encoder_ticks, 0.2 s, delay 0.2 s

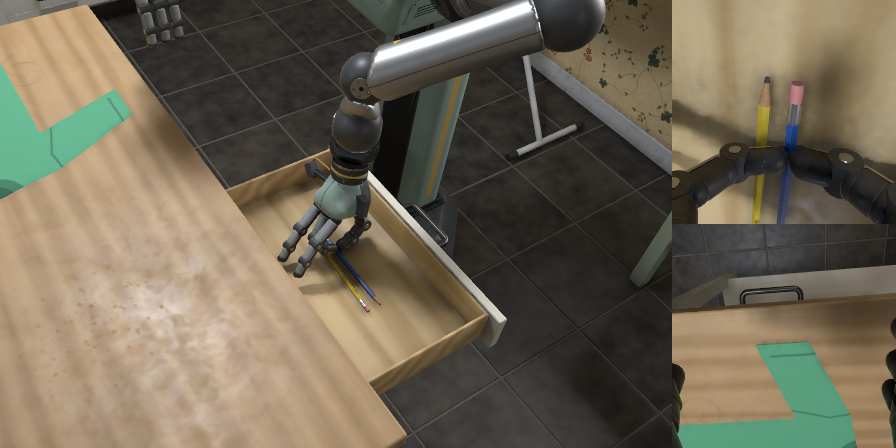R joints 137 -15 -133 55 -77 68 58, 577 35 1032, 0 0 -100, 0 100 0, 126, tips 0 -75 145, 23 74 147, 0 74 147, -23 74 147. L joints -28 120 13 123 -60 -3 139, 453 448 776, 20 17 -97, -98 -1 -20, 1, tips 0 13 129, 23 -88 140, 0 -6 131, -23 -88 140. Torso joints 548. Camera 936 1043 1709, -42 -52 -75, -83 55 8
3608,1880,534,2672,1166,2818,2710,126,0,-75,145,23,74,147,0,74,147,-23,74,147,1728,3412,2198,3449,1364,2013,3625,1,0,13,129,23,-88,140,0,-6,131,-23,-88,140,548

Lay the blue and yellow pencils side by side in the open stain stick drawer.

3608,1880,534,2671,1166,2819,2710,126,0,-75,145,23,74,147,0,74,147,-23,74,147,1725,3412,2198,3443,1370,2015,3604,0,0,9,127,23,-89,140,0,-2,129,-23,-90,139,548
